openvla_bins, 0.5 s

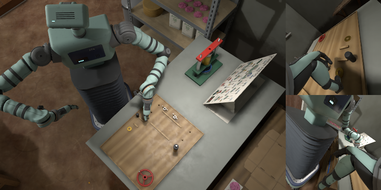R -429 95 1403, -2 20 98, 85 -51 12, 81, tips 13 -10 103, 18 89 104, 3 90 105. L 23 129 1522, 6 44 89, 1 -90 44, 26, tips 13 -13 90, 13 -66 92, 5 -37 63. Base. Camera 1447, -6 -45 -89

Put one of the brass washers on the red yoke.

128 128 128 128 128 128 255 128 128 128 128 128 128 128 128 128 128 134 141 126 128 128 83 128 128 128 128 128 128 128 128 128 128 128 128
